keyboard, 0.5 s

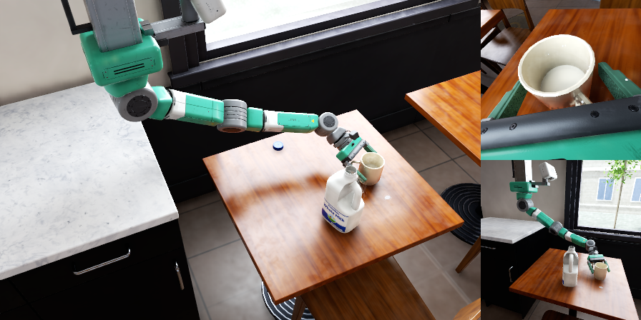R 428 1168 1065, 69 47 -55, -62 0 -79, 110. Base. Camera 1969, -2 72 69, 100 3 0

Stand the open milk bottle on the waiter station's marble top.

> a16 r11 w13 x1
